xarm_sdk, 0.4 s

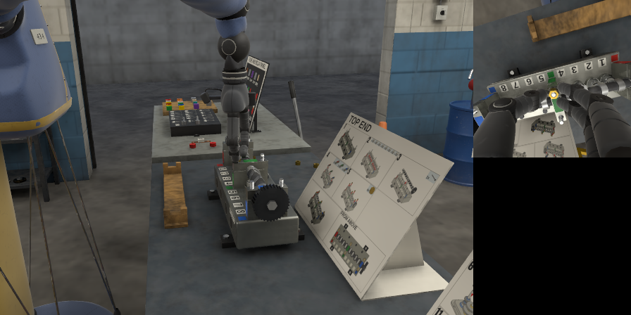R 673 -303 183, 1 1 -100, 26 97 1, 18, tips 0 -21 177, 15 19 178, -15 19 178. Base. Camera 561 -1335 513, 10 94 -31, 99 -11 -2
arm.set_servo_cartesian([673.4, -303.0, 183.4, 179.4, 0.4, 165.0])
arm.set_gripper_position(98)
arm.move_thumb(0.0, -20.7, 176.8)
arm.move_index(15.2, 19.4, 178.3)
arm.move_middle(-15.2, 19.4, 177.8)
base.move(0.0, 0.0, 0.0)

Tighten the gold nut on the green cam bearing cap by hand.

arm.set_servo_cartesian([675.9, -302.2, 183.2, 180.2, 0.5, 210.7])
arm.set_gripper_position(97)
arm.move_thumb(0.0, -20.4, 176.0)
arm.move_index(15.2, 19.3, 178.4)
arm.move_middle(-15.2, 19.5, 177.7)
